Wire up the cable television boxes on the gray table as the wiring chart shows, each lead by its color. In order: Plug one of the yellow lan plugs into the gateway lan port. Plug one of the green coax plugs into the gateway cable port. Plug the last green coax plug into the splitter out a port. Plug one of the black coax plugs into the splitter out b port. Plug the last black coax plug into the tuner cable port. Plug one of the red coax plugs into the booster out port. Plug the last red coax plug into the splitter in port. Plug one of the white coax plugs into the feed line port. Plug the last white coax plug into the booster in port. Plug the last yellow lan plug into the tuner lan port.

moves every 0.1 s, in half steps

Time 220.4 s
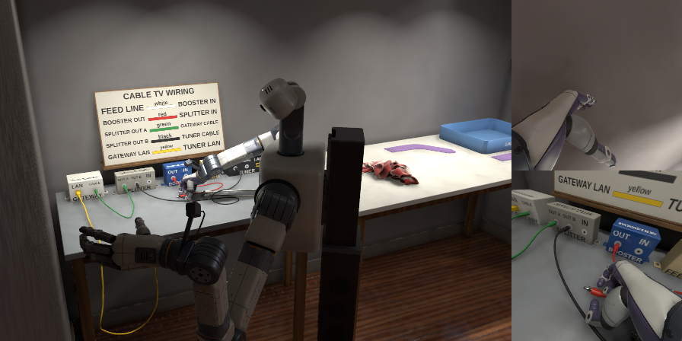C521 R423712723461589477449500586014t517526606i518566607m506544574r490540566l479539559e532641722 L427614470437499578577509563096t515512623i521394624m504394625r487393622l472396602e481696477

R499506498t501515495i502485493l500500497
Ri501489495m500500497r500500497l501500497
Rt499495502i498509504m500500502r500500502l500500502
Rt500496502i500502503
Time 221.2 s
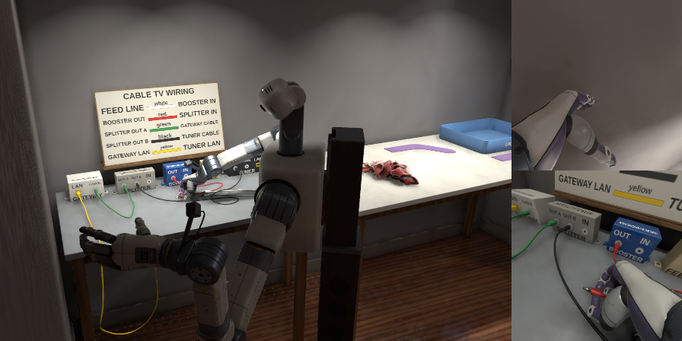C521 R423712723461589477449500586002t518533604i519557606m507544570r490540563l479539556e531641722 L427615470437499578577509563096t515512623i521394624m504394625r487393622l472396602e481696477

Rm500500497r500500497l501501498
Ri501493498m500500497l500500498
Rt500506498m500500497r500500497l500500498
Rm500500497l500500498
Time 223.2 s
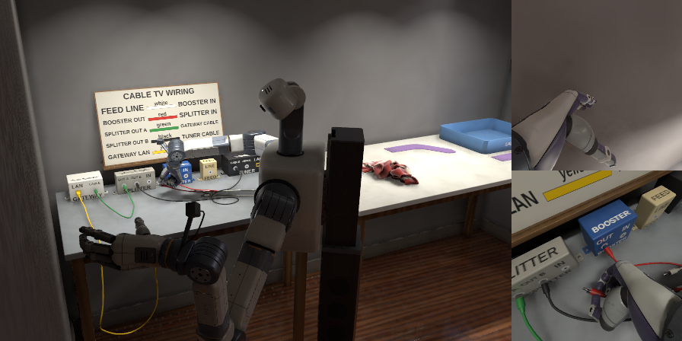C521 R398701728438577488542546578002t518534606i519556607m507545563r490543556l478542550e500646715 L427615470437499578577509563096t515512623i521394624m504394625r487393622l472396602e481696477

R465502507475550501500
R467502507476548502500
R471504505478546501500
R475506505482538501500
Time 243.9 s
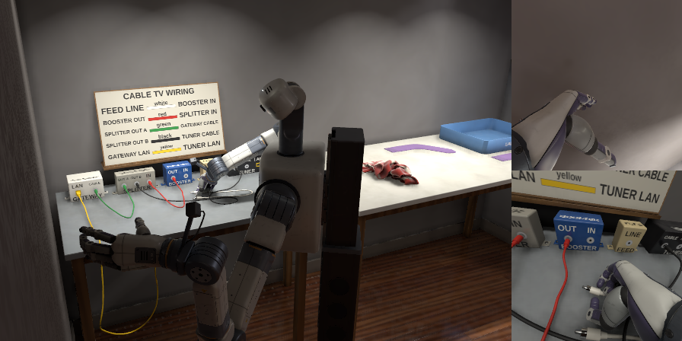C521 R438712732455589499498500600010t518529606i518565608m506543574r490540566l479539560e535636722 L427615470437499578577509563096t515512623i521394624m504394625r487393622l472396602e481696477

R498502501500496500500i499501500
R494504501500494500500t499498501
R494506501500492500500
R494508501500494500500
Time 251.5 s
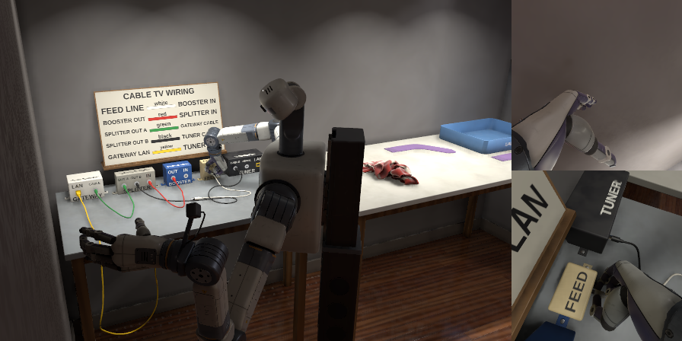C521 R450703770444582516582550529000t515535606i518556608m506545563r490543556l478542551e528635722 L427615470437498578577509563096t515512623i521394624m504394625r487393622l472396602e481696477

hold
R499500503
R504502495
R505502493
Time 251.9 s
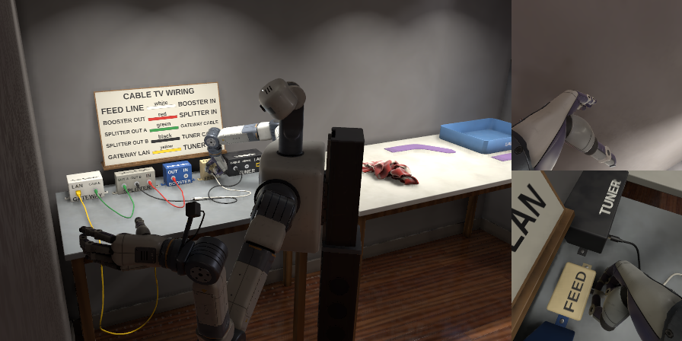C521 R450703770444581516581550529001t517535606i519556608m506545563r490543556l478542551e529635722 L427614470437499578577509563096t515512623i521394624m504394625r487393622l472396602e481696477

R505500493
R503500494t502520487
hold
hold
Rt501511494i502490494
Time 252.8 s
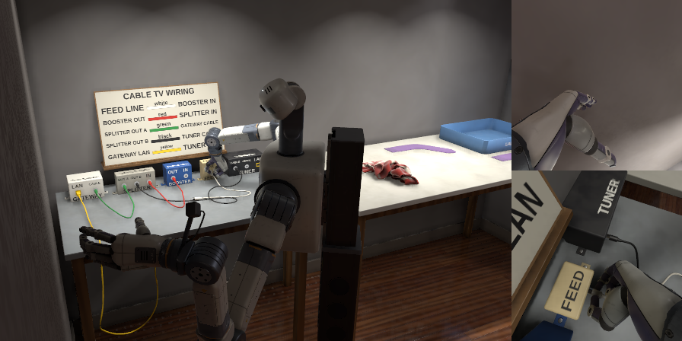C521 R450703769444581516581550529003t518533607i518557609m506545563r490543556l478542551e530635722 L427615470437499578577509563096t515512623i521394624m504394625r487393622l472396602e481696477

Rt499492500i499510499m500500506r500498504l501498503
Rt499498499i499506499m500500506r500499503l501498505
Rt500502499i500501500m500500506r501497504l501499503
Rm500499505r500499505l500500502
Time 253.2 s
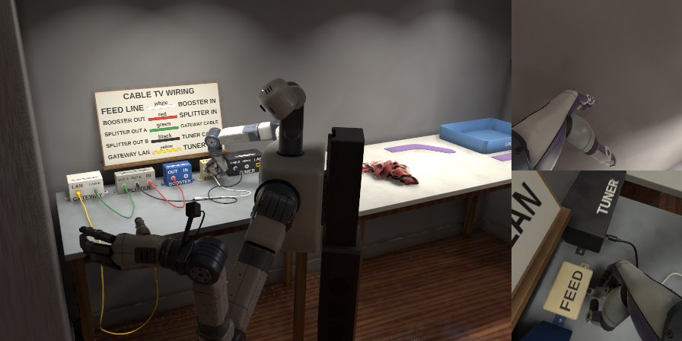C521 R450703769444581516582550529014t517527607i517567608m506544569r490541560l479539555e530635722 L427615470437499578577509563096t515512623i521394624m504394625r487393622l472396602e481696477

Ri500499500m500499504l500500502
R505494497m500500503r500501504
R512482493r500500502l500500502
R516470484502494499500
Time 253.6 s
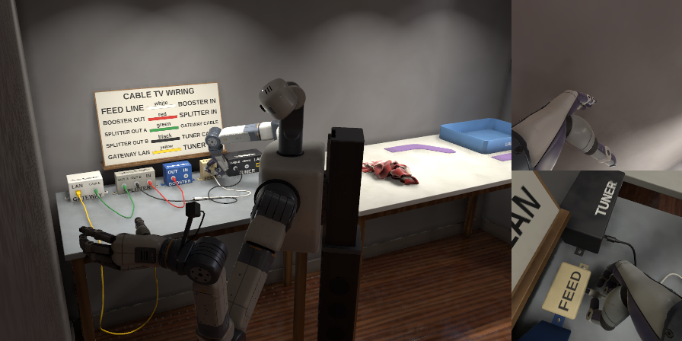C521 R451702768444581516582550529011t518528606i517566608m506544574r490540565l478539557e532635722 L427615470437499578577509563096t515512623i521394624m504394625r487393622l472396602e481696477

R518466471506482499500r500500501l500500502
R513472458512468497500
R506484450518456494500l501500501
R497492446520450495500l501500501
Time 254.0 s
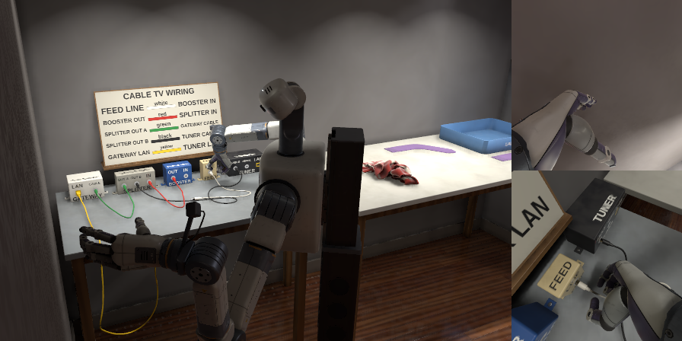C521 R454696760443582511574545549012t518528606i517566608m507544574r490540566l478539559e541635722 L427614470437499578577509563096t515512623i521394624m504394625r487393622l472396602e481696477

R490500443522448494500
R489504441522448494500
R486506439520448495500
R485506437519450493500
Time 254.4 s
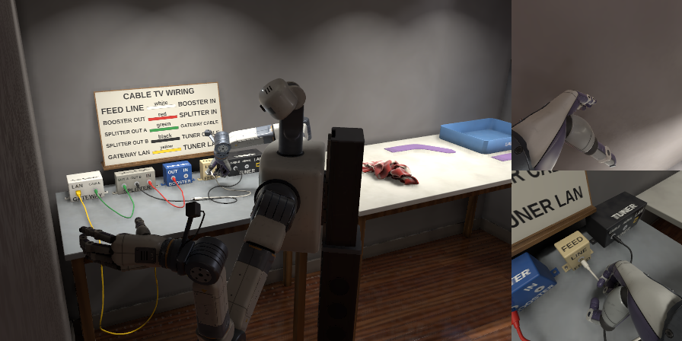C521 R452696748444583503551532580012t518528606i517566608m507544574r490540566l479539560e547635721 L427615470437499578577509563096t515512623i521394624m504394625r487393622l472396602e481696477

R483508434519448493500
R483512434520448495500
R482514432520448495500
R479514431520448495500
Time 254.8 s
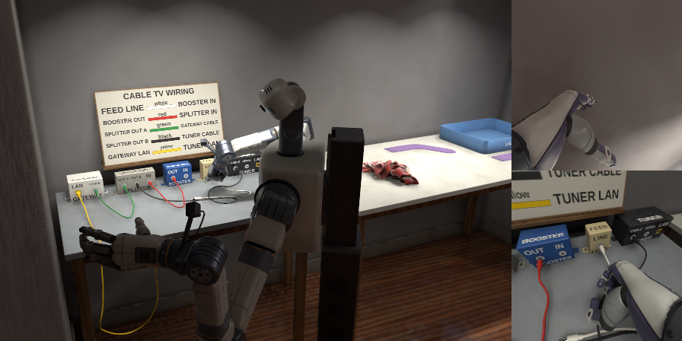C521 R448699733448586495518517597012t518528606i517566608m507544574r490540566l479539560e548634720 L427615470437499578577509563096t515512623i521394624m504394625r487393622l472396602e481696477

R478514434520452495500
R480516442518458494500
R484516452514464496500
R486516464511472498500
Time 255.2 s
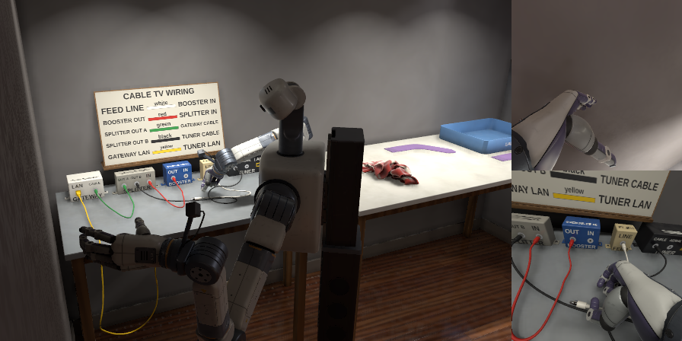C521 R444702721454588491488504599012t518528606i517566608m507544574r490540566l479539560e546635721 L427615470437499578577509563096t515512623i521394624m504394625r487393622l472396602e481696477

R488514475506480499500
R494510485503488498500
hold
R499502498
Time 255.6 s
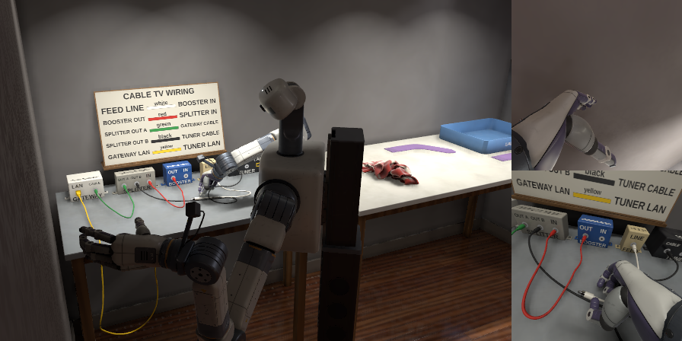C521 R443704717456589489477501597012t518528606i517566608m507544574r490540566l479539560e545635721 L427615470437499578577509563096t515512623i521394624m504394625r487393622l472396602e481696477

R500500500
hold
R498502501
R491514501
R484528500503502501500
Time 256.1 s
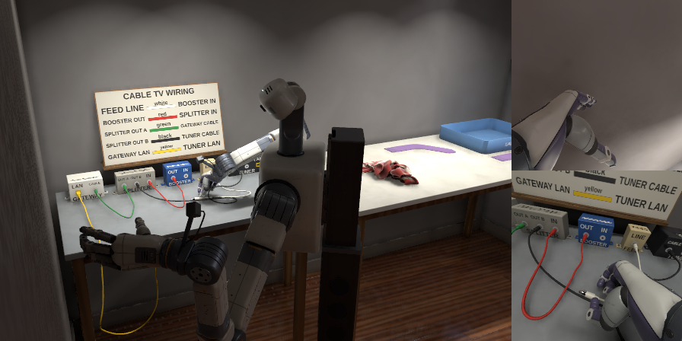C521 R442706717456589489478501598012t518528606i517566608m507544574r490540566l479539560e544635721 L427614470437499578577509563096t515512623i521394624m504394625r487393622l472396602e481696477

R481532499
R486526499
R492514509500504500500
R498504520500510500500
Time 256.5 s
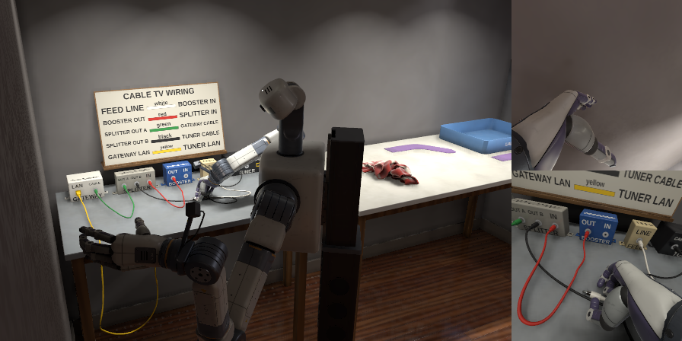C521 R439711718455589492480499598012t518528606i517566608m507544574r490540566l479539560e538637722 L427615470437499578577509563096t515512623i521394624m504394625r487393622l472396602e481696477

R498500524500514500500
R497500523500514500500
R496500521500516500500
R497500523500516500500
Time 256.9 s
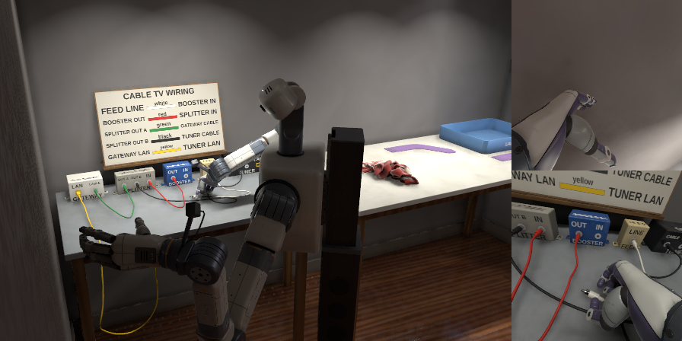C521 R438711723455589496492500600012t518528606i517566608m507544574r490540566l479539560e536637722 L427615470437499578577509563096t515512623i521394624m504394625r487393622l472396602e481696477

R498502520500512500500
R498504520500510500500
R499504514
hold
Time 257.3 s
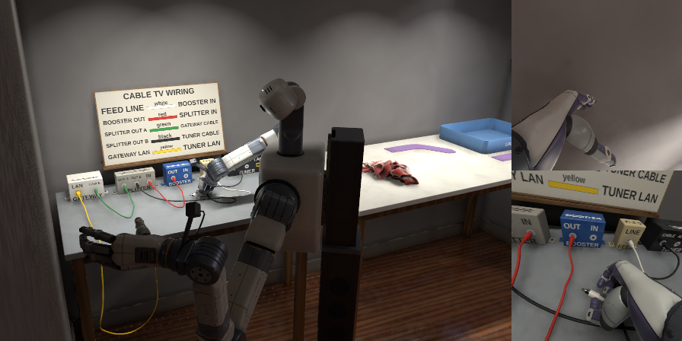C521 R438711727454589499497500600012t518528606i517566608m507544574r490540566l479539560e535638722 L427615470437499578577509563096t515512623i521394624m504394625r487393622l472396602e481696477

hold
hold
hold
hold
hold
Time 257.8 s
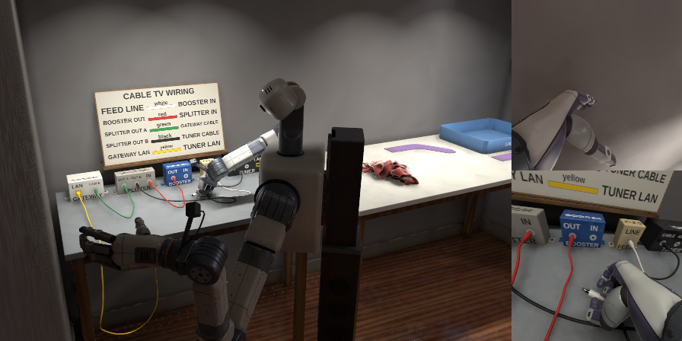C521 R438711727455589499497500600012t518528606i517566608m507544574r490540566l479539560e535638722 L427615470437499578577509563096t515512623i521394624m504394625r487393622l472396602e481696477

R499502498500506500500
R496506498500512500500
R495508499500514500500
R495508499500510500500
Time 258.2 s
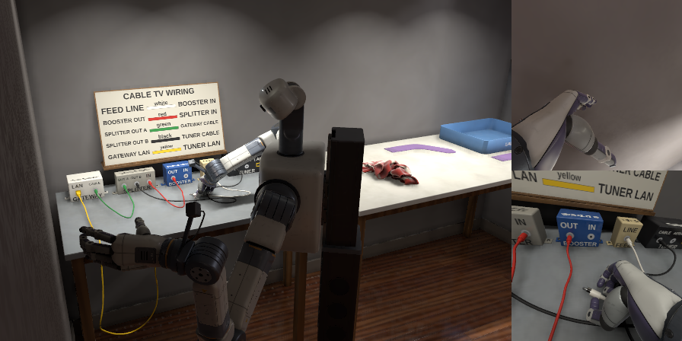C521 R437712727454589502504500600011t518528606i517566608m507544574r490540566l479539560e532638722 L427615470437499578577509563096t515512623i521394624m504394625r487393622l472396602e481696477

R497506499500506500500
hold
hold
Rt500504501i501496501
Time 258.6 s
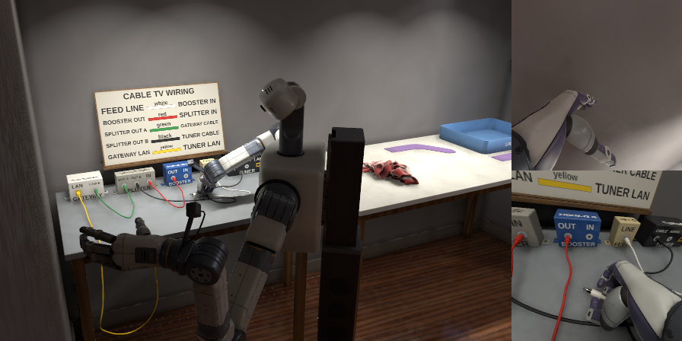C521 R437712727454589503507499600011t518529606i517566607m507544574r490540566l479539560e531639722 L427615470437499578577509563096t515512623i521394624m504394625r487393622l472396602e481696477

hold
Ri501495501
R500506500t499503500i500495500
Ri500495500
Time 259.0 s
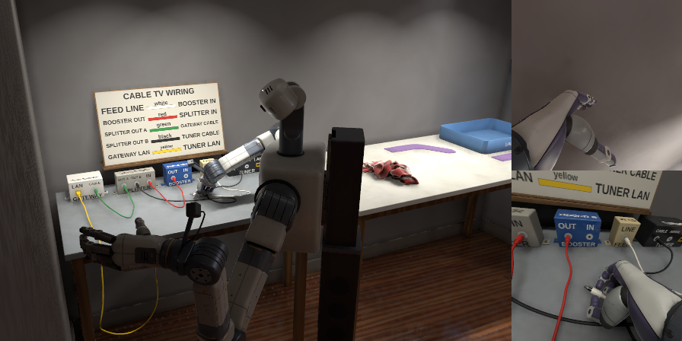C521 R437712727454589503506499600006t518532606i519562608m506544574r490540566l479539560e531639722 L427615470437499578577509563096t515512623i521394624m504394625r487393622l472396602e481696477

Ri500495500
Rt500498500i500499500
Rt500502499i501496498m500500499r500500499l500500499
Rt500506497i501493496m500500497r500500497l500500497
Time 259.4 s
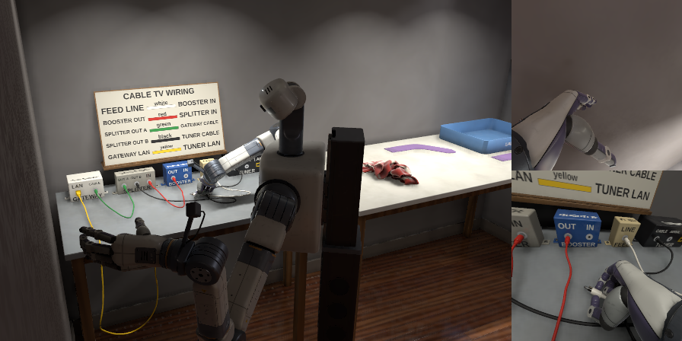C521 R437712727454589504507499600004t518532606i519558608m507544574r490540566l479539560e531639722 L427615470437499578577509563096t515512623i521394624m504394625r487393622l472396602e481696477

Rt500509497i501491496
Rt500508497m500500497r500500497
Rt500508497m500500497r500500497l501501498
Rm500500497r500500497l501501498
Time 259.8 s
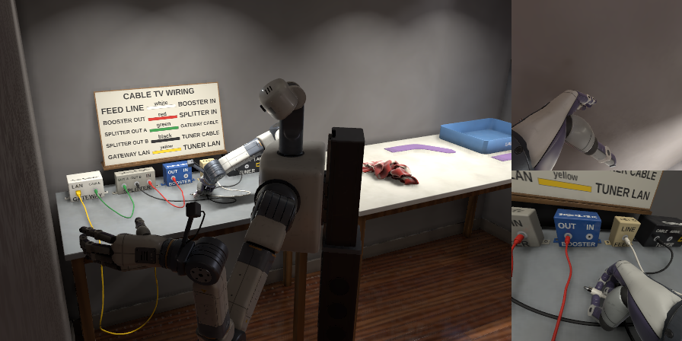C521 R437712727454589503507499600001t518534606i519556607m507544570r490540563l479540556e531639722 L427615470437499578577509563096t515512623i521394624m504394625r487393622l472396602e481696477

Ri502492496m500500497r500500497l501501498
Rt501508496m500500497r500500497l500500498
hold
R500496500m500500497r500501497l500500498
